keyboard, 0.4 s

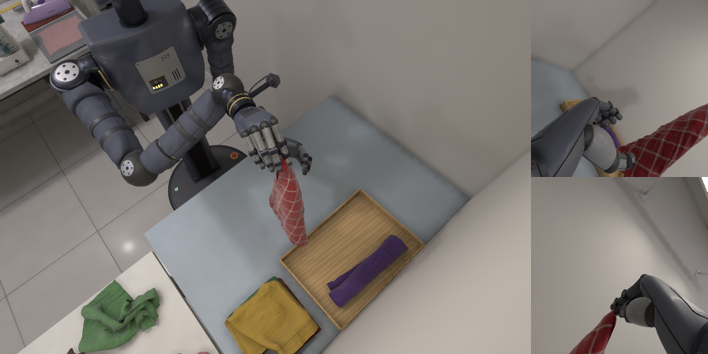R -7 539 329, 41 53 -74, 26 -85 -46, 0, tips 13 50 123, 23 53 127, 1 51 127, -13 47 122, -27 49 109. L 16 832 479, 0 -6 -100, -100 5 0, 60, tips 15 -9 124, 21 -84 125, 4 -85 125, -13 -85 121, -28 -87 109. Base. Camera 1835, -7 88 48, 100 8 0

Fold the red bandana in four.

R> d33 r4 w1 k2 e2 l1 L> a22 r1 s3 k1 e2 j1 x1
